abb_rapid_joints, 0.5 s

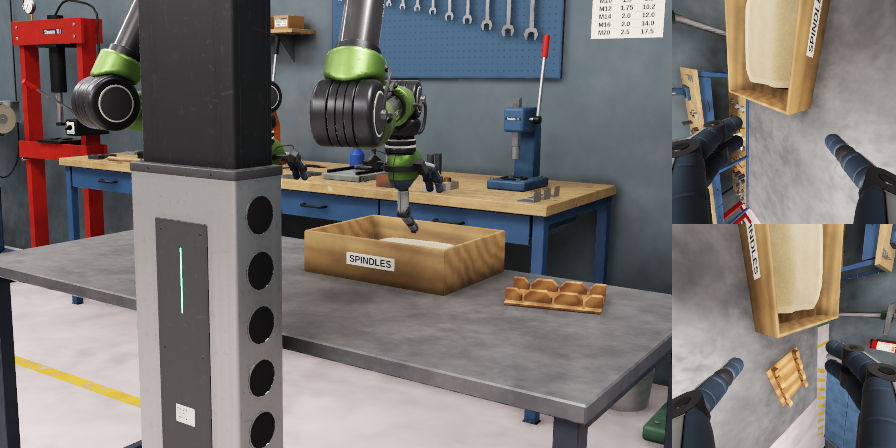R joints -19 -35 134 -1 -97 19, 325 -168 202, 67 1 -75, 75 1 67, 89, tips 0 -54 146, 12 53 147, -12 52 147. L joints -15 -37 134 0 -96 16, 322 183 202, 67 1 -75, -75 -1 -67, 90, tips 0 54 145, 12 -53 147, -12 -53 147. Torso joints 839. Base. Camera -1134 -1025 458, 79 58 -17, 59 -80 0
T_ROB_R: MoveAbsJ [-19.2,-35.3,133.7,-0.6,-96.8,18.6], vmax, fine, tool0;
T_ROB_R: g_MoveTo 89.3;
T_ROB_R: Set_thumb [0.0,-53.7,145.8];
T_ROB_R: Set_index [11.5,53.1,147.1];
T_ROB_R: Set_middle [-11.5,52.4,146.9];
T_ROB_L: MoveAbsJ [-15.0,-36.6,134.2,-0.5,-95.9,15.5], vmax, fine, tool0;
T_ROB_L: g_MoveTo 89.7;
T_ROB_L: Set_thumb [0.0,54.1,145.3];
T_ROB_L: Set_index [11.5,-52.7,146.8];
T_ROB_L: Set_middle [-11.5,-52.6,147.0];
Set_torso [838.9];
Set_base [0.0,0.0,0.0];

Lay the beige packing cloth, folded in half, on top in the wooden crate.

Stop;
